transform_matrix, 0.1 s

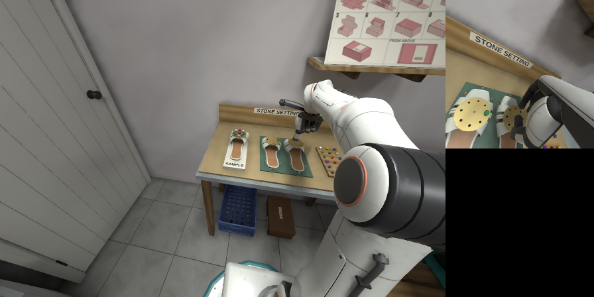R 702 -88 924, 0 1 -100, 92 -38 -1, 6, tips 24 46 155, 25 87 157, 9 61 104, -14 56 92, -31 56 82. Base. Camera 25 171 1364, 76 14 -64, 18 -98 0
matrix: 0.384 0.923 -0.004 0.702 0.923 -0.384 0.008 -0.088 0.006 -0.007 -1.000 0.924; gripper: 0.006; thumb: 0.024 0.046 0.155; index: 0.025 0.087 0.157; middle: 0.009 0.061 0.104; ring: -0.014 0.056 0.092; little: -0.031 0.056 0.082
base: 0.000 0.000 0.000

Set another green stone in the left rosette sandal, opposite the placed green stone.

matrix: 0.385 0.923 -0.001 0.702 0.923 -0.385 0.005 -0.136 0.004 -0.003 -1.000 0.924; index: 0.025 0.087 0.156; middle: 0.008 0.062 0.106; ring: -0.014 0.057 0.093; little: -0.030 0.056 0.084
